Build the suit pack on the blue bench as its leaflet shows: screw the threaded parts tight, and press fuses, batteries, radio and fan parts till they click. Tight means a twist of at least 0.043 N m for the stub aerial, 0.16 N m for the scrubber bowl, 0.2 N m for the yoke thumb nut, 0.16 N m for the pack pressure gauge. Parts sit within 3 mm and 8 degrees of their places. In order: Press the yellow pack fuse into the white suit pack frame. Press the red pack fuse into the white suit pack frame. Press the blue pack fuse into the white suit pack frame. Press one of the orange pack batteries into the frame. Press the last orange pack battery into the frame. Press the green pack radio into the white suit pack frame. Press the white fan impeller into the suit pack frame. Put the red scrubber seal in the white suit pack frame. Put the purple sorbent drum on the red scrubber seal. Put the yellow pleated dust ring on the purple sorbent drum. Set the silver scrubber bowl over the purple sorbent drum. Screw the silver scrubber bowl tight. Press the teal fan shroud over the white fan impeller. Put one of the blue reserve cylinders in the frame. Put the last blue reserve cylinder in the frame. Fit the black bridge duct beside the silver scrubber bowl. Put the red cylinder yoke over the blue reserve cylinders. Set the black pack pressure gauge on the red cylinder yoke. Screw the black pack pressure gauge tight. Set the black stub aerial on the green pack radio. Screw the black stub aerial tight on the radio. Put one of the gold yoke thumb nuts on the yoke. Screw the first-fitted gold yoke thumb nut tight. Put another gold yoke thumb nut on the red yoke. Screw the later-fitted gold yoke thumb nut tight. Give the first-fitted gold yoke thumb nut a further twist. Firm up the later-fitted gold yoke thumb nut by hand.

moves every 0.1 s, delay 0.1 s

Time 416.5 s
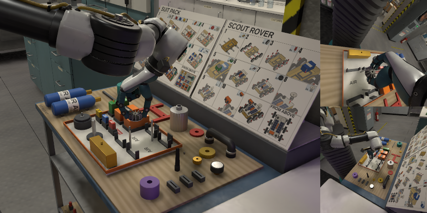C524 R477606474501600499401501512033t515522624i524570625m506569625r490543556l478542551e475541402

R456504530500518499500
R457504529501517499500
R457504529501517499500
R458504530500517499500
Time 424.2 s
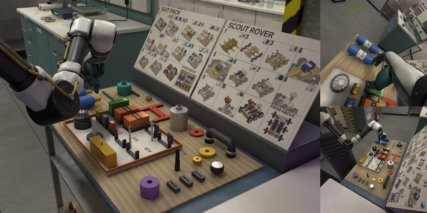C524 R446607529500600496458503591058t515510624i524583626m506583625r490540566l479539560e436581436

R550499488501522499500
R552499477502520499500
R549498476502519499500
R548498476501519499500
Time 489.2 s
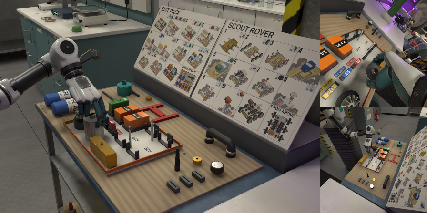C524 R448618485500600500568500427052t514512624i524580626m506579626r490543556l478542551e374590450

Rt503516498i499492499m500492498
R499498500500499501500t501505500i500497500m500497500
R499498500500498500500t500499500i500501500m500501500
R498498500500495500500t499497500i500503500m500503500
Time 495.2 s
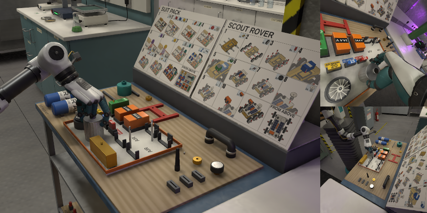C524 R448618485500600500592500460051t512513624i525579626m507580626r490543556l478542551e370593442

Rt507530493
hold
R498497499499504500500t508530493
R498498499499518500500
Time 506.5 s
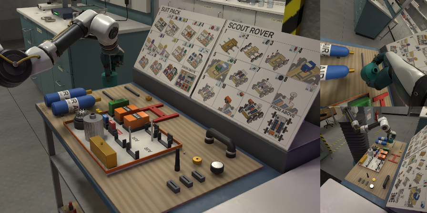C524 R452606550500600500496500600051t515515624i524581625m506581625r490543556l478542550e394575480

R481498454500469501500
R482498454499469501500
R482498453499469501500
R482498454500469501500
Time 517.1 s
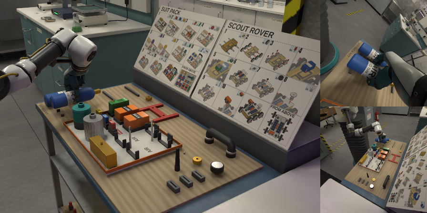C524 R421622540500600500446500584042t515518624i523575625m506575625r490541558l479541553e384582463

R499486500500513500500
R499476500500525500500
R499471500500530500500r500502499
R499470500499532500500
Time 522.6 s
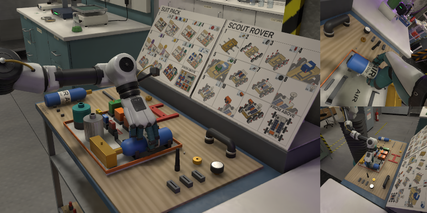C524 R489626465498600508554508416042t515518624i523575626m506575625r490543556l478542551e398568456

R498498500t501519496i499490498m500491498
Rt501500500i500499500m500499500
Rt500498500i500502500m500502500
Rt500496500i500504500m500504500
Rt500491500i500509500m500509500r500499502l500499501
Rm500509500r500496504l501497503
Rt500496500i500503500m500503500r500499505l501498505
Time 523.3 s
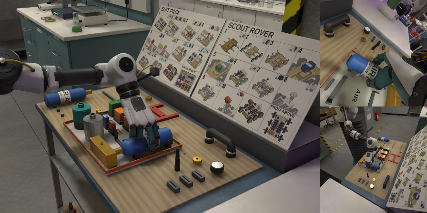C524 R489626465499600508554508416053t515513624i524581626m507580625r490543556l478541551e398568456

Rt500501500r500499503l500499503
R499496500r500501505l500500502
R499493500l500500502
R498489500
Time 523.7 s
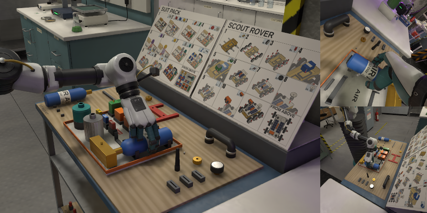C524 R489626465498600508554508416059t515510625i524584626m507584625r490541562l478539556e398568456

R498484501r500500502l501500502
R498479501
R499474500r500499501l500500502
R499479500r500499501l500500502
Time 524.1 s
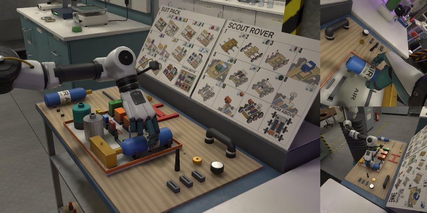C524 R489620465499600508554507416059t516510625i524584626m507584625r490541565l479539558e398566453

R499488500
hold
hold
hold
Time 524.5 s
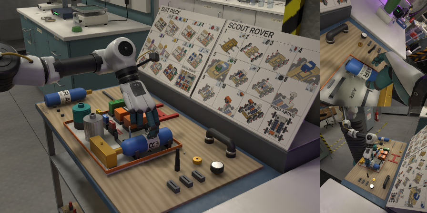C524 R489615465499600508554508416059t516510625i524584626m507584625r490540566l479539560e399564451

hold
R491481509500496499500t499498500i500502500m500502500
R482467520500492499500
R473473530500488500500
R466489538500484501500t500499500
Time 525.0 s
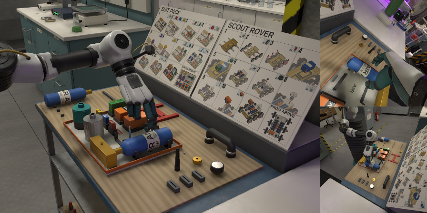C524 R486608469499600508559507419061t515509625i524585626m507585625r490540566l479539560e399561445

R464497542500482501500
R463498544500482500500
R464499544500483500500
R464499543499483500500
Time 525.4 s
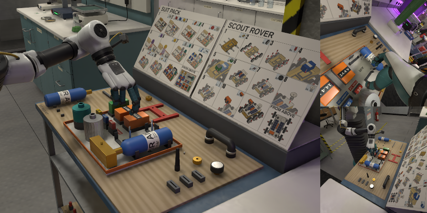C524 R471606486497600507577506436062t515508625i524586626m507585625r490540566l479539560e395565442

R464499543500482500500
R463499543500479500500
R465499542500475500500
R467499540500471500500
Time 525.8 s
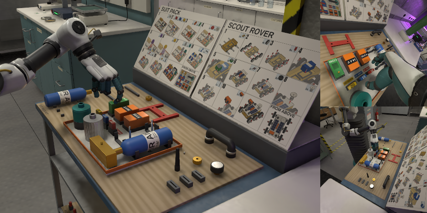C524 R455606504496600505591506459062t515508625i524586626m507585625r490540566l479539560e385578451

R471499535500469499500
R474499531501468499500
R476499528501467499500
R478499525501468500500
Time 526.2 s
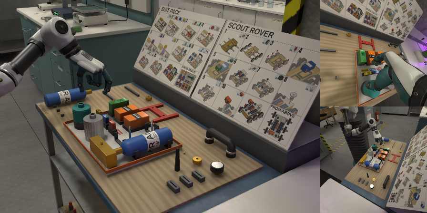C524 R441606520495600503599504509062t515508625i524586626m507585625r490540566l479539560e374586455

R479499524501468500500
R480499524501467499500
R480499524501468499500
R480499524500468499500
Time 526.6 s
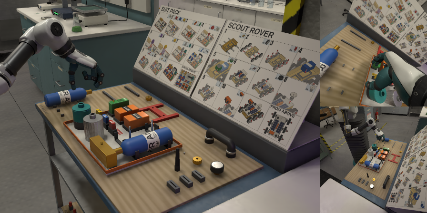C524 R433606530496600501584503554062t515508625i524586626m507585625r490540566l479539560e373587454

R480499524500467499500
R480499524501467500500
R480499523501468500500
R480499523501468500500
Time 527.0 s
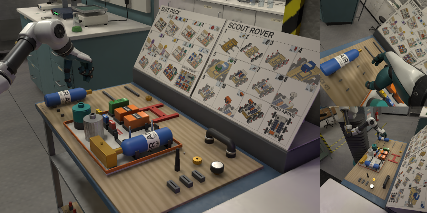C524 R425606540497600500550502587062t515508625i524586626m507585625r490540566l479539560e374587458

R479499523501467500500
R479499524501467499500
R480499524500468499500
R480500523500468499500
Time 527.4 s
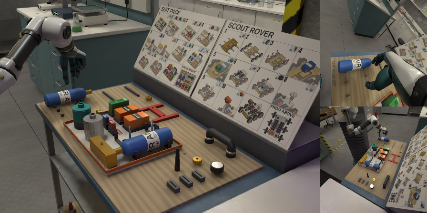C524 R417606548498600500509500600062t515508625i524586626m507585625r490540566l479539560e374588466

R482506521501468500500
R484513518501469500500
R489520512500474500500
R493524507500480500500
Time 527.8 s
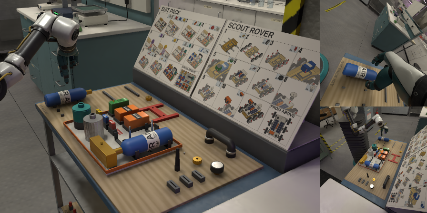C524 R410609557499600500463500593062t515508625i524586626m507585625r490540566l479539560e373589481

R496518503500489500500
R498507501
R499501500501500499500
R499500499
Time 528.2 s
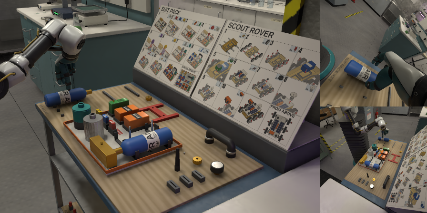C524 R408617559499600499446500584062t515508625i524586626m507585625r490540566l479539560e372589486

hold
hold
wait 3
R500499500
hold
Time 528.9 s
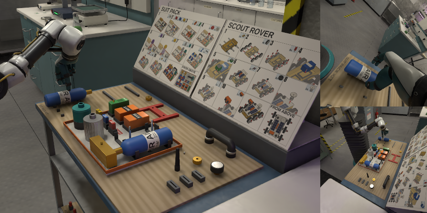C524 R408617559500600500447500585062t515508625i524586626m507585625r490540566l479539560e372589485

hold
hold
R499507499
R500516499
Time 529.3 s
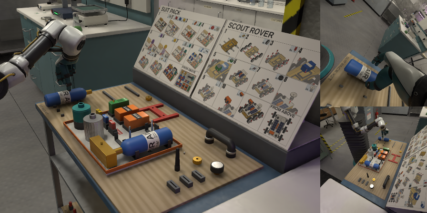C524 R409618559500600500447500585062t515508625i524586626m507585625r490540566l479539560e372589485

R500522499
R499521500
R498517500
R498511500
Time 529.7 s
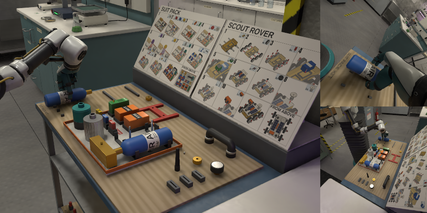C524 R409627559499600500447500585062t515508625i524586626m507585625r490540566l479539560e370590485

hold
R499500500
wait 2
Rt500504500i500496500m500495500
hold
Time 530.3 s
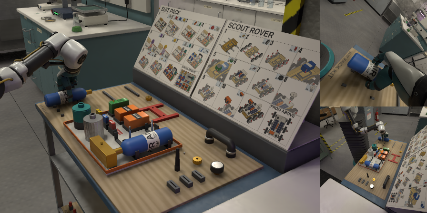C524 R409629559500600500447500585062t515508625i524586626m507585625r490540566l479539560e369590485

Rt500504500m500495500
Rt500504500i500496500m500495500
Rt500504500i500496500m500495500
Rt500504500i500495500m500495500
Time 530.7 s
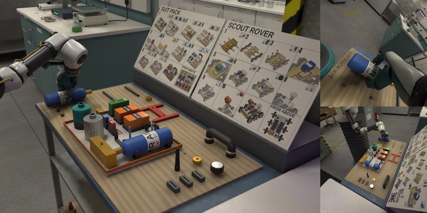C524 R409629559500600500447500585051t515513625i524580626m507579626r490540566l479539560e369590485

Rt500504500i500495500m500500499
Rt500504500i500494500
Rt500501500i500499500m500498500
Rt501513498i499493499m499491499r500500499l500500499
Rt502526494i499486497m499485497r500500497l501500497
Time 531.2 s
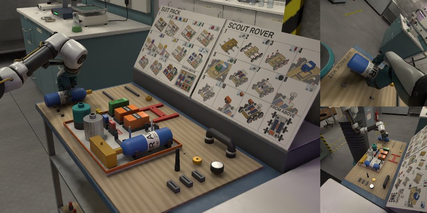C524 R409629559500600500447500585046t515516625i524577626m507578625r490540566l479539560e369590485

Rt503535489i498481495m499481494
R499496500r500500497l501501497
R499492500t503535489i498480495m500480494r500500497l501500497
R499485500l500500498
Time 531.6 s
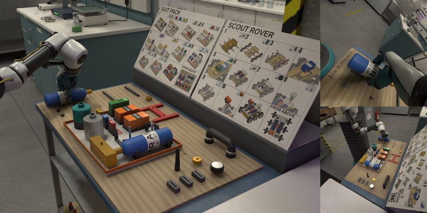C524 R409629559500600500447500585042t515518624i523576625m506575625r490540562l479540556e369590485

R499477500r500500497l500500498
R499478501
R498485501t503536488m499482494r500501497l500501498
hold
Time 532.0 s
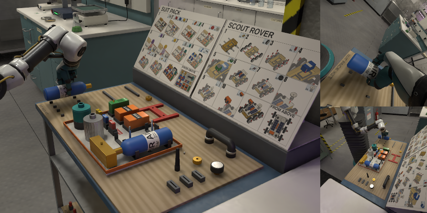C524 R409622559500600500447500585042t515518625i523575625m507575625r490540559l479540553e371590484

hold
Rr499501498l500501498
R499491500499507500500
R499478500499520500500
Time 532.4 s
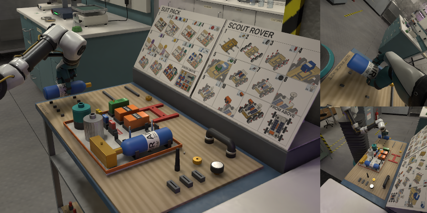C524 R409621559500600500448500585042t515518624i523575625m507575625r490541557l478541552e371590484

R498468500499529500500r500502499l500501500
R498465500500532500500
R499467499500533500500
R501469497499533500500
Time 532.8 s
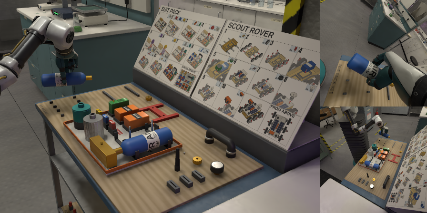C524 R409609559499600500487500599042t515518624i523575625m507575625r490543556l478542551e367592482

R505474493498533500500
R510479489499533500500
R515486482499533500500
R520492476499532500500
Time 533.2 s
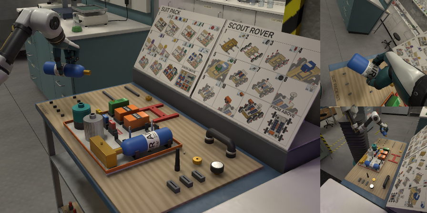C524 R412600555498600499535502594042t515518624i523575625m507575625r490543556l478542551e361593484

R524496472499532500500
R526497471499532500500
R525498471499533500500
R525498471499533501500
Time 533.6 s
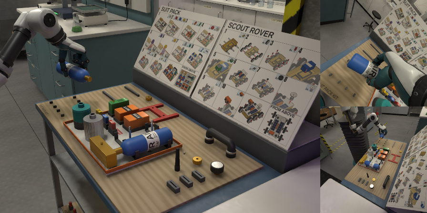C524 R423599543497600499575503566042t515518624i523575625m507575625r490543556l478542551e363593477

R525497471499533501500
R526497470499533500500
R526498469499532500500
R527498468499533501500
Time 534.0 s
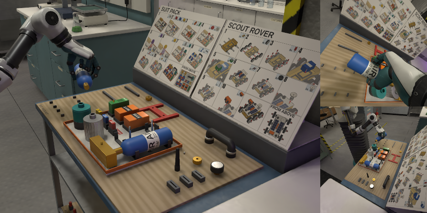C524 R434599530495600501597504524042t515518624i523575625m507575625r490543556l478542551e368591471

R530497466499533501500
R532496463499532500500
R534496460499530500500
R535497458500528500500
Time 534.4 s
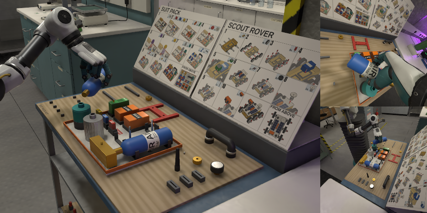C524 R448599515495600502597506476042t515518624i523575625m507575625r490543556l478542551e379586465

R536497458500525500500
R535497459500524500500
R535496459500524500500
R535496459500524500500
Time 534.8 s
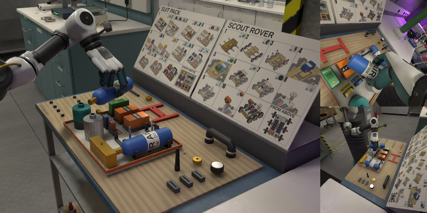C524 R464600497495600504581507442042t515518624i523575625m507575625r490543556l478542551e391574454

R532501463500522500500
R526510469500519500500
R517520479500514500500
R507525490499508499500
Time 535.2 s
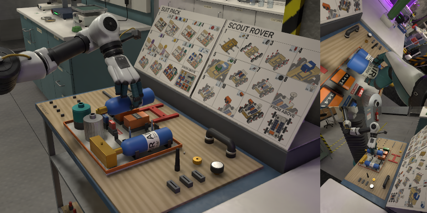C524 R477603482495600506560508420042t515518624i523575625m507575625r490543556l478542551e398567453

R501527498499504499500
R498527501500503500500
R498521501
R498511500
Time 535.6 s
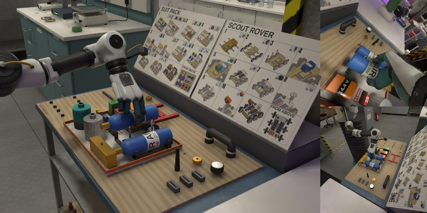C524 R479616481496600506554508416042t515518624i523575625m507575625r490543556l478542551e396571458

R498502500
R499498500
R499497500500500499500
hold
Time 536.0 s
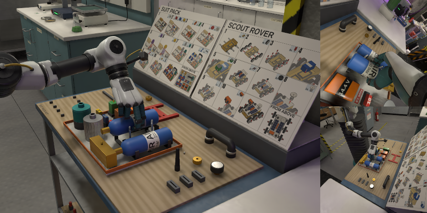C524 R479618481496600506554508416042t515518624i523575625m507575625r490543556l478542551e395572460

hold
hold
R498501500
R498505501499500500500
R498509501
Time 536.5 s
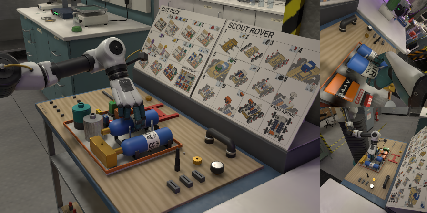C524 R479619481496600506554507416042t515518624i523575625m507575625r490543556l478542551e395572460

R499511501
R498512500
R498510500
R498504501
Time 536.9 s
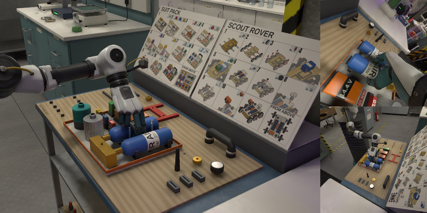C524 R478625481496600505554507416042t515518624i523575625m507575625r490543556l478542551e394574462

Rt502536488i499482496
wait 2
R498499500t500519496i499491498m500491497
Rt500499500i499500500m500499500
Rt500498500i500502500m500502500
Rt500496500i500504500m500504500
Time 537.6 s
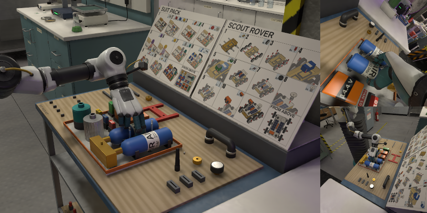C524 R478626481496600505554507416044t515517624i524576625m507576625r490543556l478542551e393575463

Rt500491500i500509500m500509500r500499502l500499501
Ri500509500m499510500r500496504l501498505
Rt500496500i500503500m499509500r500499505l500499503
Rt500501500m499508500r500499503l501499505
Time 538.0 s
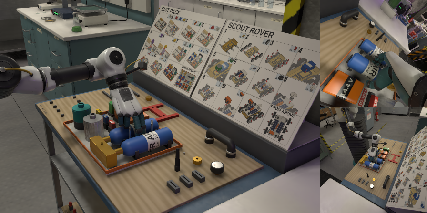C524 R478626482496600505554507416059t515509625i524585625m507581625r490542558l478541553e393575463

R500497498m499508500r500501504l501499504
R500494498
R500488498m500508500r500501503l500499502
R500482498r500500502
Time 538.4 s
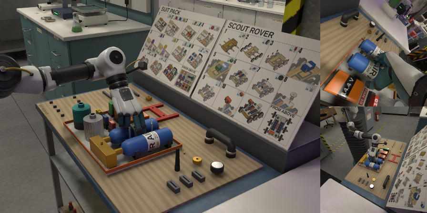C524 R478626482496600506554507416059t515510624i524584625m506583625r490541563l479539558e393575463

R499477498l500500501
R499474499m500502500r500499501
R500474508500494500500m500495500r500499501
R502477522500483499500m500494500
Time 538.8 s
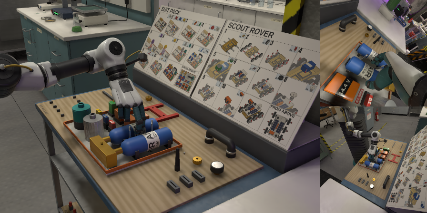C524 R478618481496600505554506416062t515510624i524584625m506590625r490541565l478539559e395572460

R504484533499475499500m500494500
R505492539499472499500
R506497541499472499500
R507498542500471499500
